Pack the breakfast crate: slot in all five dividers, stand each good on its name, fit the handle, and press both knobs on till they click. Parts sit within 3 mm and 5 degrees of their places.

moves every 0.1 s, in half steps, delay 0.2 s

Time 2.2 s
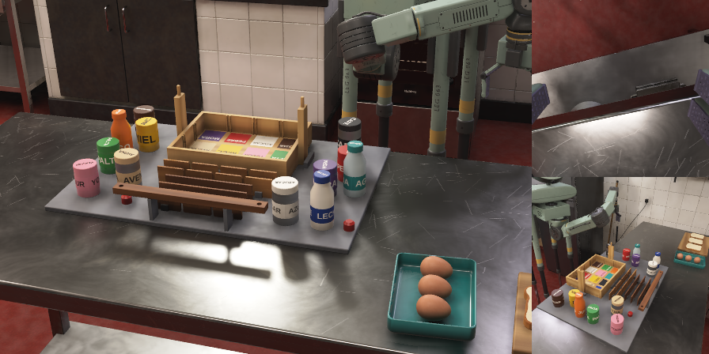C528 R631692690500600500584500446120e543654694

hold
R500494500
R500480500e500482500
R500464500e500464500
R500454500e500454500
R500456500e500456500
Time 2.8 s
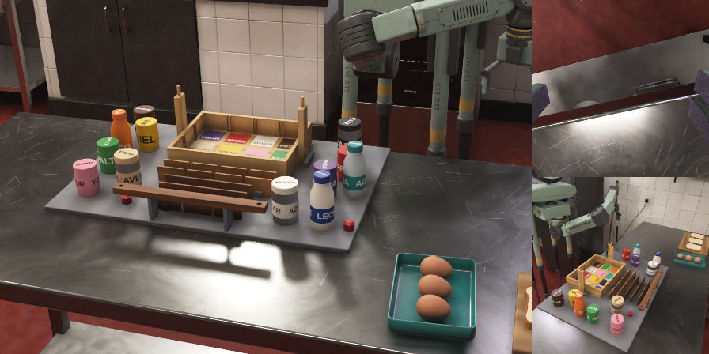C528 R631689690500600500584500446120e543653694

R500462500e500460500
R500478500e498474498
hold
hold
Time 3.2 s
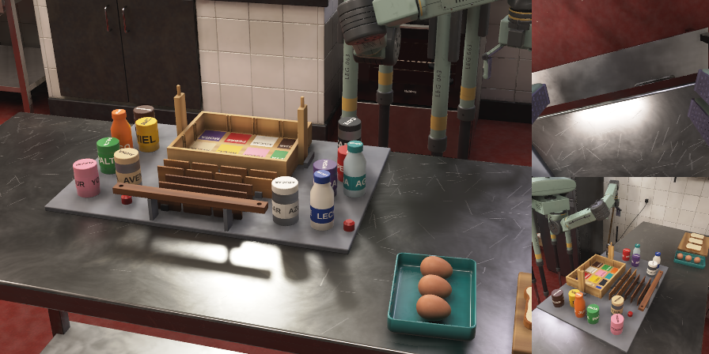C528 R631680690500600500584500446120e543643694

hold
hold
R500500500
R492492499500502500460
R475476498500504500460
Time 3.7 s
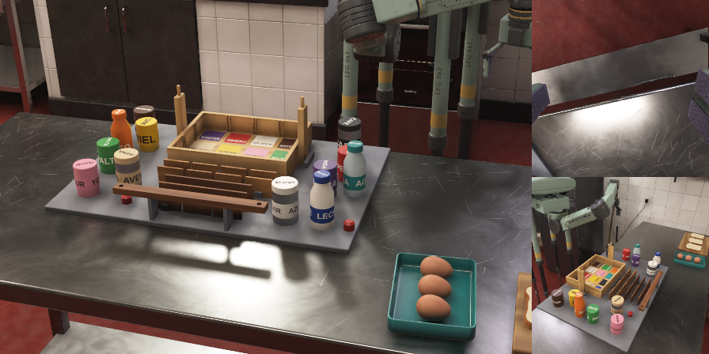C528 R631680690500600500584500446120e543642694

R448466495500510500460
R419466490500518500460
R400470487500524500460
R394476488500528500460
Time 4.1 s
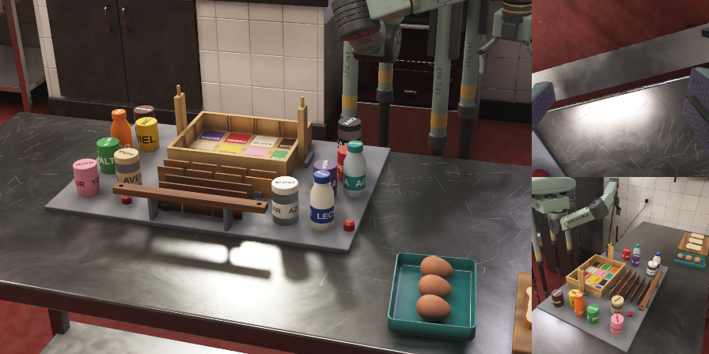C528 R625675689500600500582500443108e538640696

R390480489500532502460
R388482488502534502460
R388482488502536502460
R392482487500538502460
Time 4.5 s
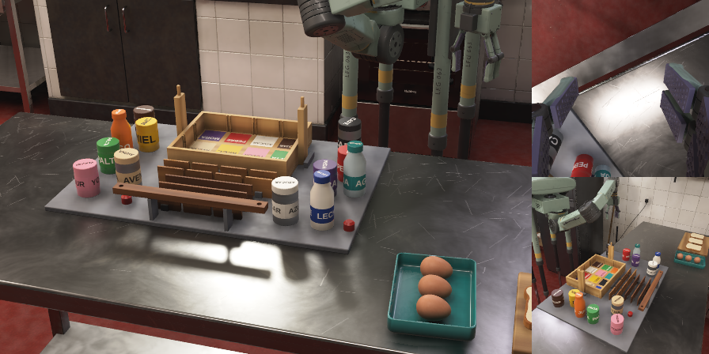C528 R602670686501600499569499427072e519640705

R390480487500540502460
R390480487500538502467
R392482487500538502500
R390482487500538502500e455500565
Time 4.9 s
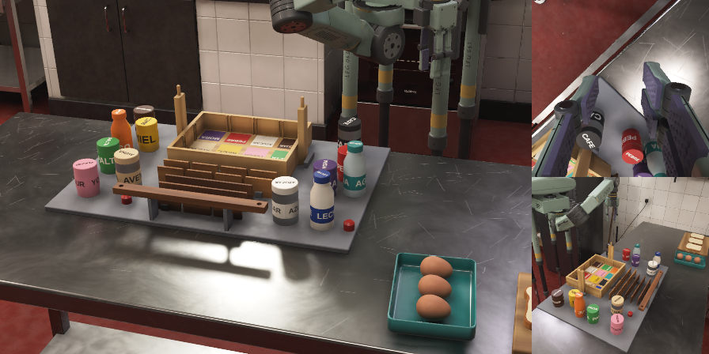C528 R578666683501600500546500411036e503642718

R392482487500538502500e464478580
R390480487500540500500e469476579
R390480487500538500500e474490561
R392482487500534502500e480496548
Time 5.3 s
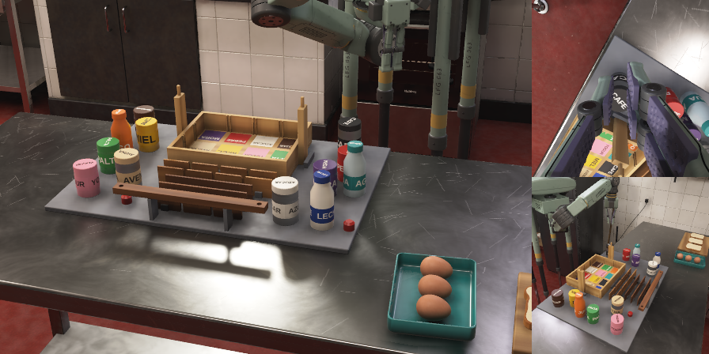C528 R554662680500600500519500402012e493641733

R390482487500534502500e486490549
R390480487498532502500e494482548
R394486488498528502500e497484539
R400494487500524502500e497490529
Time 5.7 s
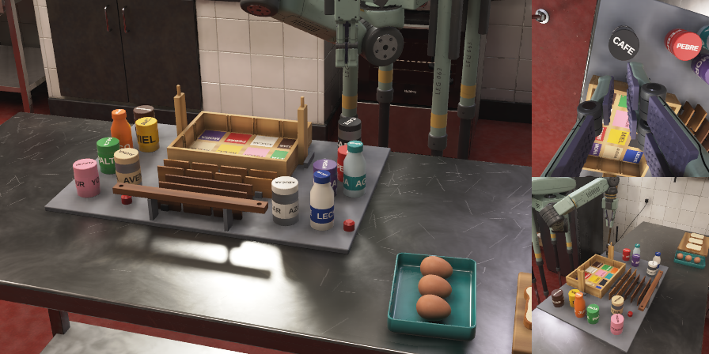C528 R530658677501600500491501400012e488639745

R417506489500518502500e495498519
R446516493500512502500
R473516497
hold
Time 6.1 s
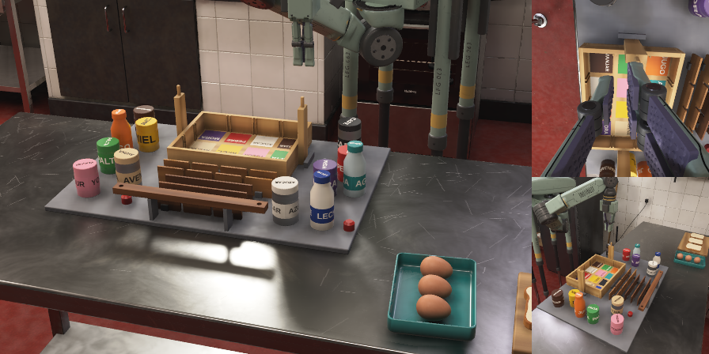C528 R509656675501600500473501404012e487637752

R500502498498500500500
hold
hold
B503499500
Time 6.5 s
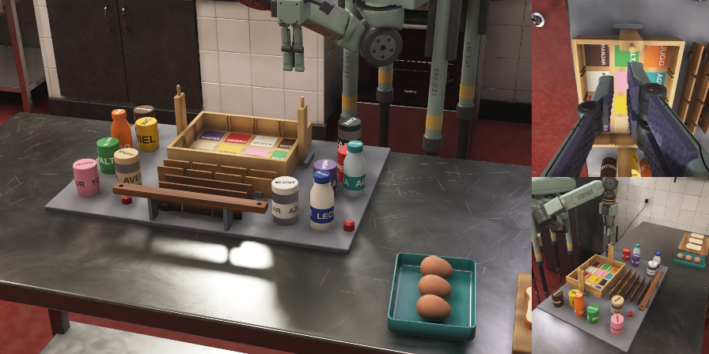C528 R506658674500600500471500404012e486638752

B512495500
B525490500
B537485500
B546481500
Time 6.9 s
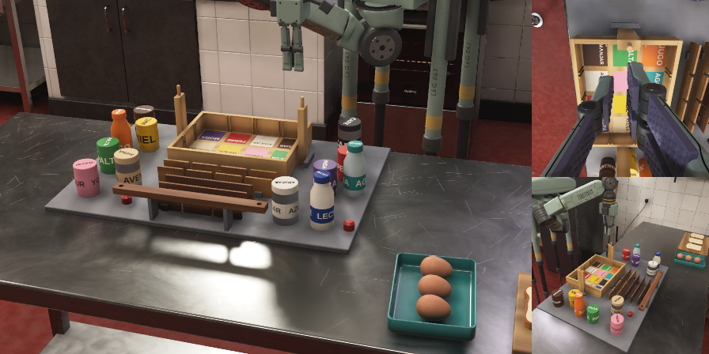C528 R505658673500600499471499404012e484638751

B553478500
B556477500
B556477500
B554478500
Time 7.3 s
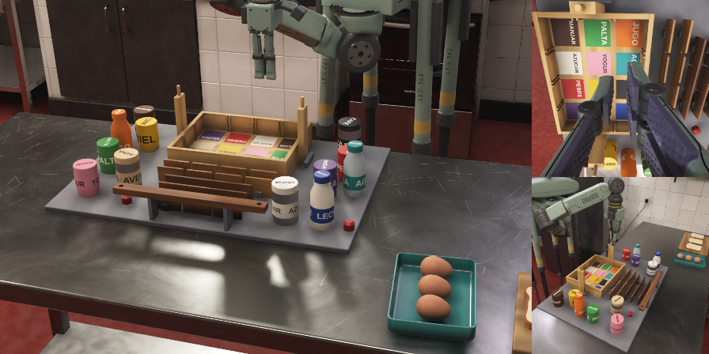C528 R487658661500600500471500404012e468638740

B546482500
B536486500
B525490500
B513494500
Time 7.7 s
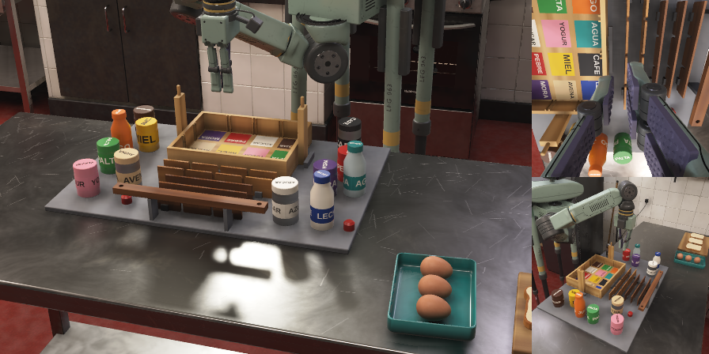C528 R466659646500600500470500404012e447638725

hold
hold
hold
hold
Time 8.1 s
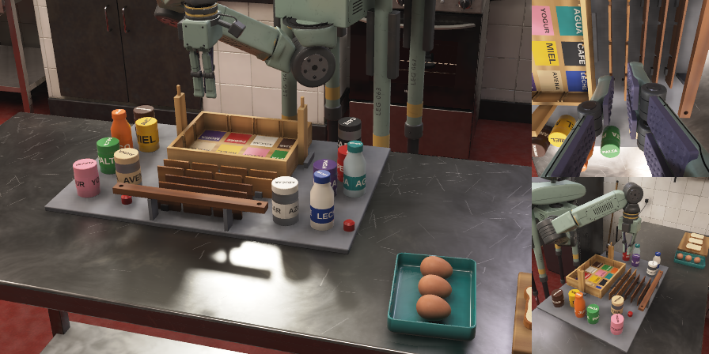C528 R460659642500600500471500404012e441638721

hold
hold
hold
R500504500
R500520502
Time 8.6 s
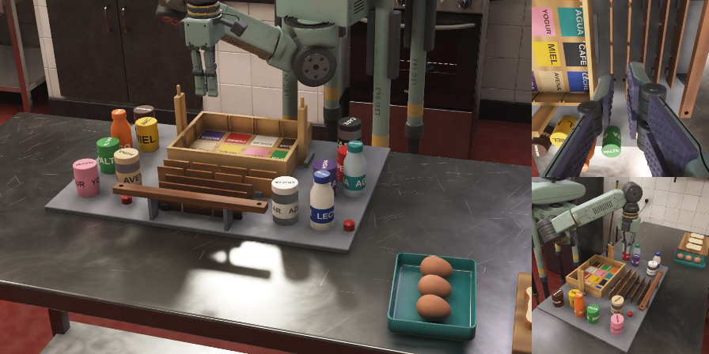C528 R461658643500600500471500404012e441638721

R503540506
R505568507
R505586507
R506596509500502500500
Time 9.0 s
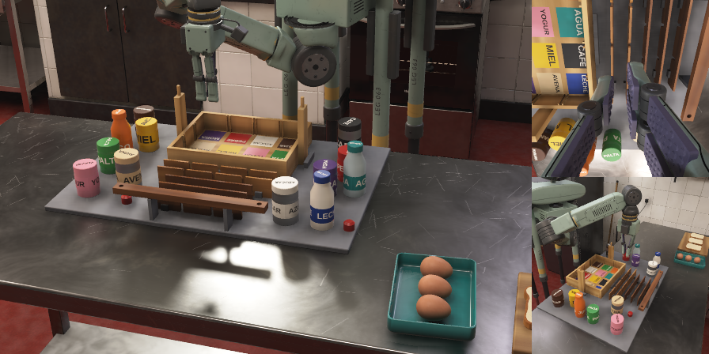C528 R461663643500600500470500404012e440640722

R506598509
R506592509
R503580508
R503560506
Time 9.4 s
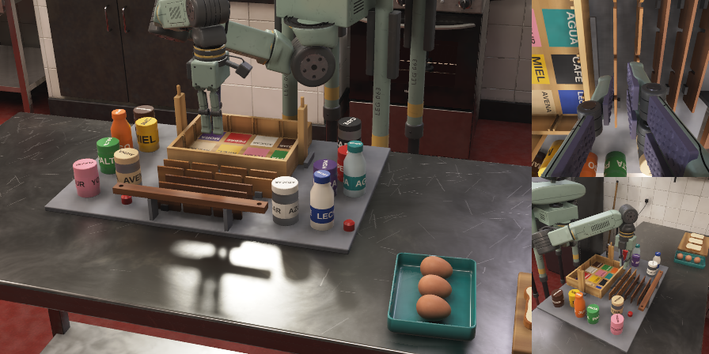C528 R462683645499600500470500405012e434650726

R502538502
R500516500
R500504500
hold
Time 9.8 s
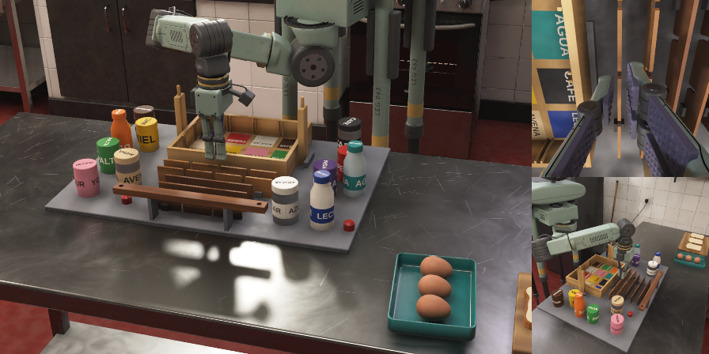C528 R463697646500600500470500405012e432657728

hold
R500526500502502500500
R500550502
R502556500
R502544500500500500488
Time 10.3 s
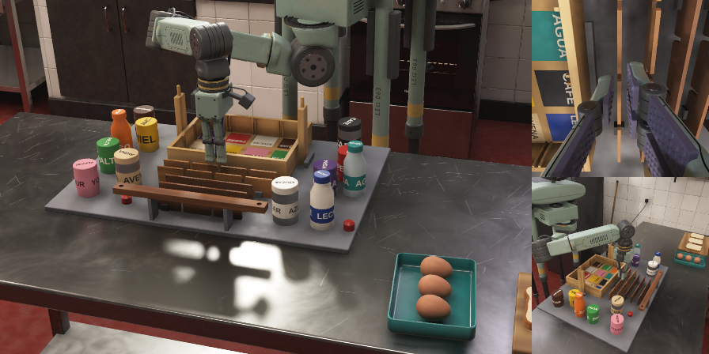C528 R463699646500600500469500405012e431658728

R500526500
R498512502
hold
R500500500
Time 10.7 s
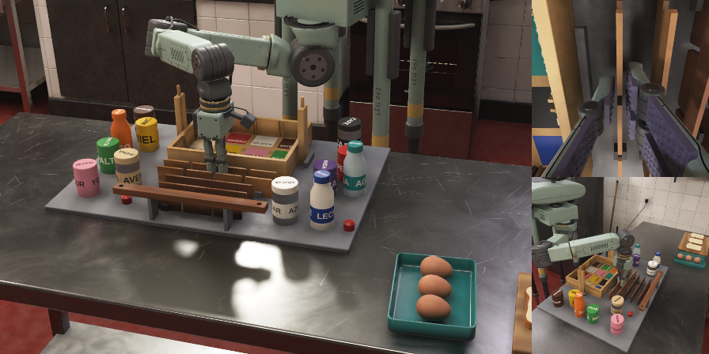C528 R463709646500600501469501405007e430662729

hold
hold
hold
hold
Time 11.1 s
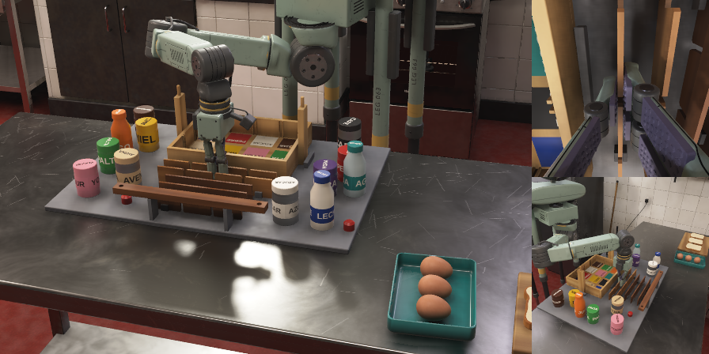C528 R463709646500600501469501405003e430662729

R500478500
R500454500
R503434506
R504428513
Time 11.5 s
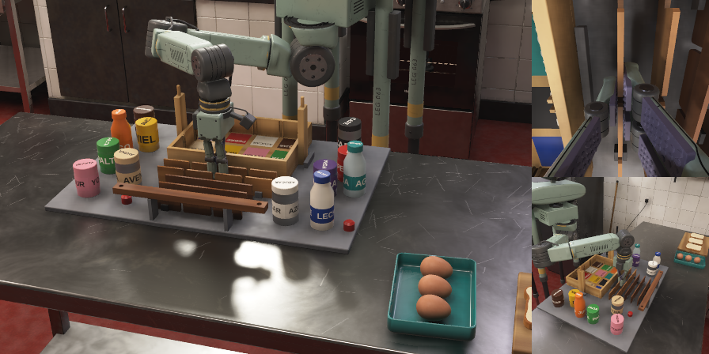C528 R463708646500600501469500405003e430662729

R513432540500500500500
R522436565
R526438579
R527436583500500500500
